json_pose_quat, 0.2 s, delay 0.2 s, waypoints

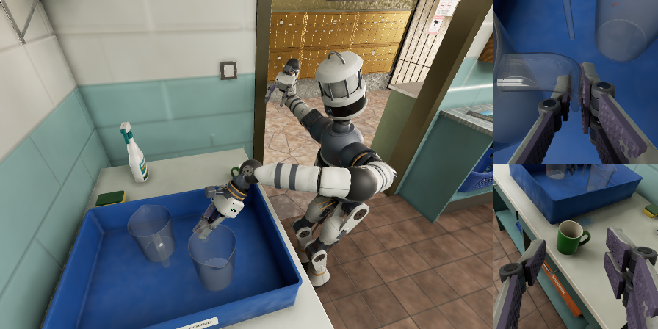R 246 -220 307, 62 64 -45, 77 -60 21, 60. L 642 253 118, 68 15 -71, 18 -98 -4, 9. Camera 635 703 675, -22 -78 -59, -96 27 0
{"right": {"position": [0.246, -0.220, 0.307], "rotation": [0.148, -0.738, -0.421, -0.506], "gripper": 0.060}, "left": {"position": [0.642, 0.253, 0.118], "rotation": [0.050, -0.923, -0.076, -0.374], "gripper": 0.009}}

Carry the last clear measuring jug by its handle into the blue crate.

{"right": {"rotation": [0.148, -0.739, -0.422, -0.504]}, "left": {"position": [0.644, 0.256, 0.084], "rotation": [0.051, -0.924, -0.073, -0.373], "gripper": 0.000}}
